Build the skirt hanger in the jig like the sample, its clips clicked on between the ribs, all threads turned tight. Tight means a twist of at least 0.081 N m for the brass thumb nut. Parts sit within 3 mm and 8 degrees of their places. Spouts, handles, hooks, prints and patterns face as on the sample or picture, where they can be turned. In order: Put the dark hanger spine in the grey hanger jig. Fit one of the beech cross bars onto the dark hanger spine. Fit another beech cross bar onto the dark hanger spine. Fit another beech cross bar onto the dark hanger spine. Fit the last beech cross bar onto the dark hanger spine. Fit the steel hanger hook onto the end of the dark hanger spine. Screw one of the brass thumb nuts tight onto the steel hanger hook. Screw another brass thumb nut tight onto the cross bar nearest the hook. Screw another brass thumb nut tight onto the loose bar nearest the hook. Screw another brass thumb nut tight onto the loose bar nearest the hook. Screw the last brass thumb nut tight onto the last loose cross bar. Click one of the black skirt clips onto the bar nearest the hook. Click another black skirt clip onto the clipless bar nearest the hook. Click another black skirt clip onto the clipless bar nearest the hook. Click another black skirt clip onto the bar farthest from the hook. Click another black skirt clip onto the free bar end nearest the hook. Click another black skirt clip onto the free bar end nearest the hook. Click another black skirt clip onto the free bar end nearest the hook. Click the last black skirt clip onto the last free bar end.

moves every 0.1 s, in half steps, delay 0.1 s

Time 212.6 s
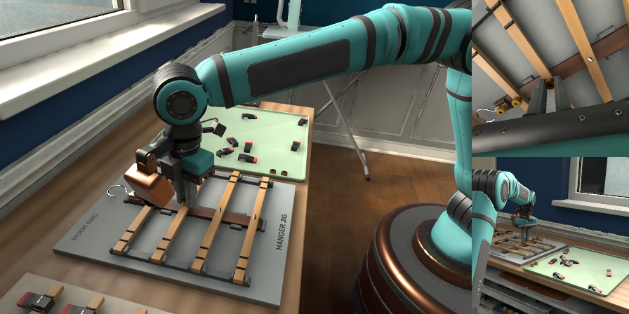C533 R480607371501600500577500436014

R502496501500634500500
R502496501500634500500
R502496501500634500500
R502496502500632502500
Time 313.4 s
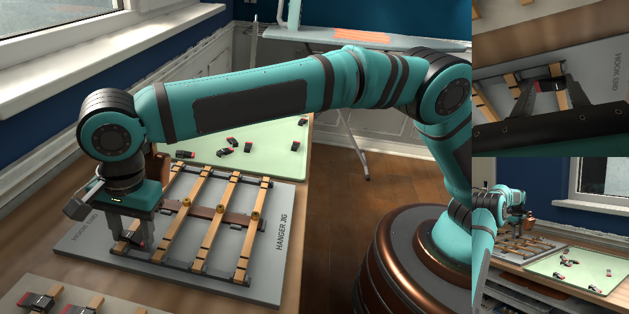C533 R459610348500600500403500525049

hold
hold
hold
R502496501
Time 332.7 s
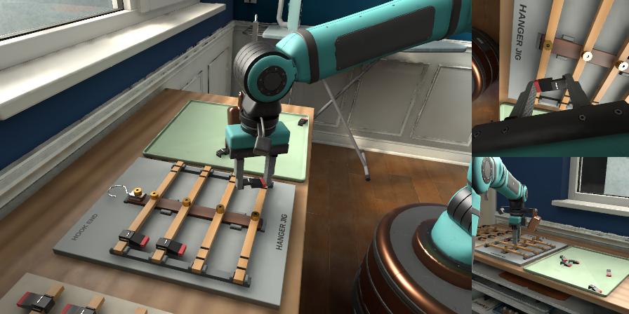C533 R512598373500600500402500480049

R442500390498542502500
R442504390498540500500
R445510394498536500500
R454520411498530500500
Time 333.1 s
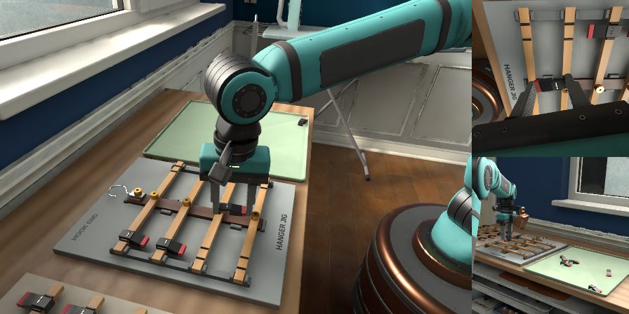C533 R501599354500600500400500507049

R465528430498522500500
R479528459498516500500
R490524480
R499514494500504502500
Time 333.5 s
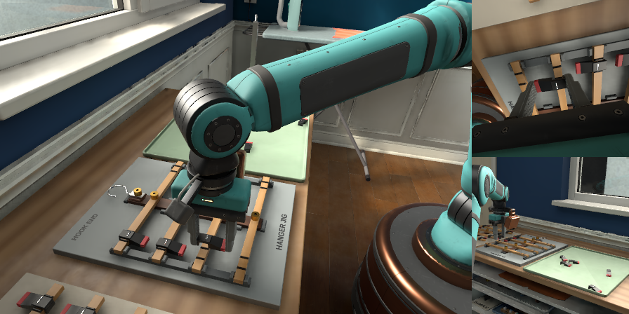C533 R494604340501600500403501523049

hold
hold
hold
hold
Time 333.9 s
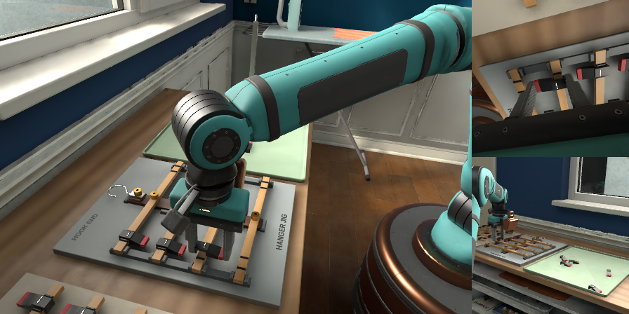C533 R493606339500600500403500525049

hold
R501496504
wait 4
R503502503
R505506503500502500500
R505508503
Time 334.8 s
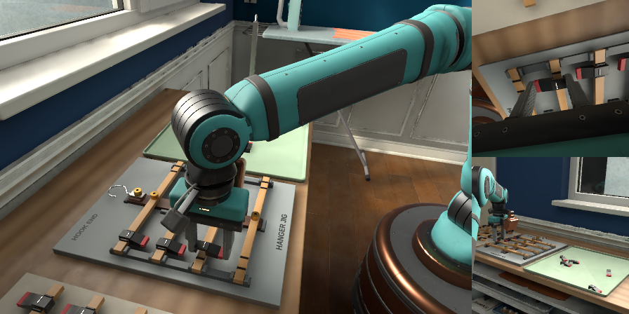C533 R493606339500600500403500525049

R504506501
R501502502
hold
R499500502
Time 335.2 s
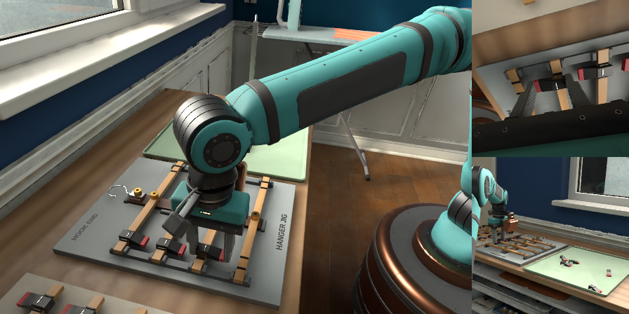C533 R494608339500600500403500525049

R499498502
hold
R499496502
R502500501
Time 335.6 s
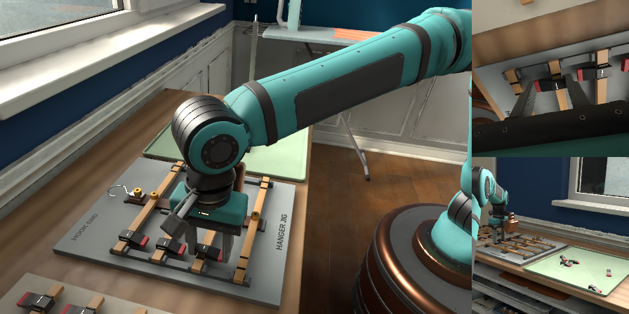C533 R493608339500600500403500525049

R504502501
R504506501
R502506501
R502504501
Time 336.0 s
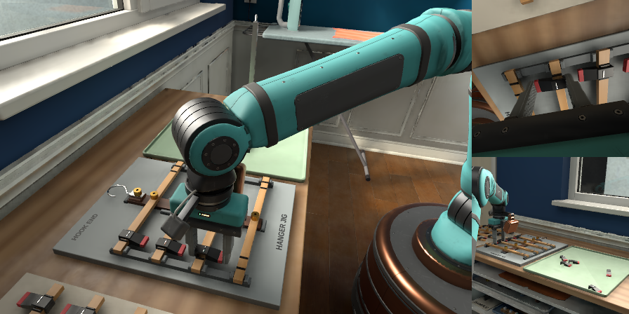C533 R493609339500600500403500525049

hold
R502498501
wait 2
R502508501
R502518501
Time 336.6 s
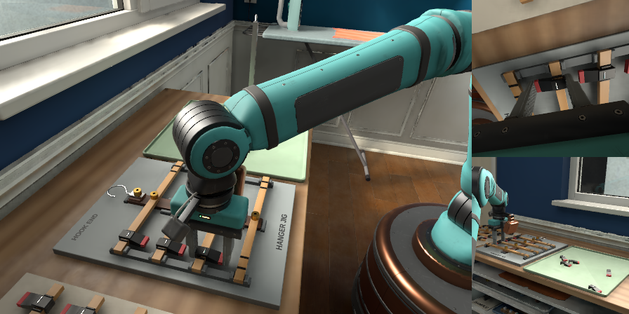C533 R493610339500600500403500525049

R502526501
R502534501
R502540501
R502544501
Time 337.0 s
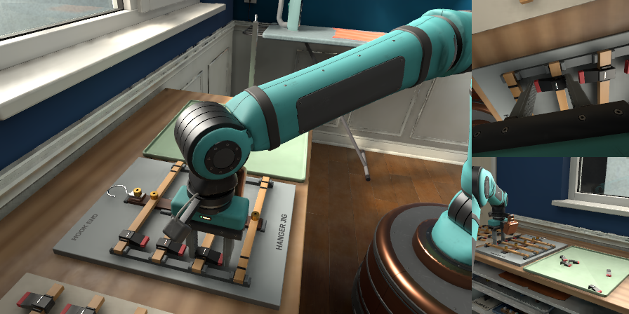C533 R493610339499600500403499525049

hold
R502542501
R502528501
R502510501
R502500501
R502492501
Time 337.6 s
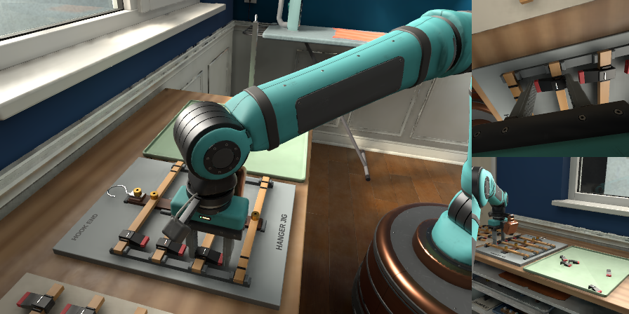C533 R493610339499600500403499525049

R503490503
hold
hold
hold
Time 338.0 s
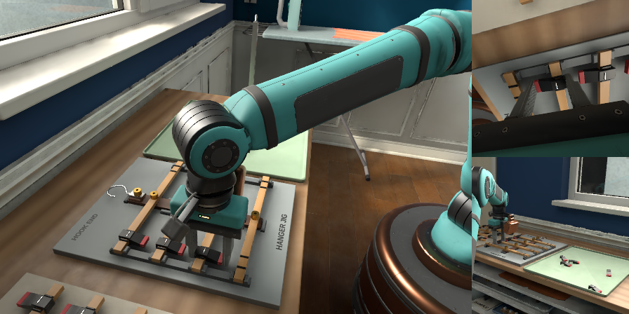C533 R493610339500600500403500525049

R502492501
R502494501
R502498501
R501504502500500500510
R501502502500500500509
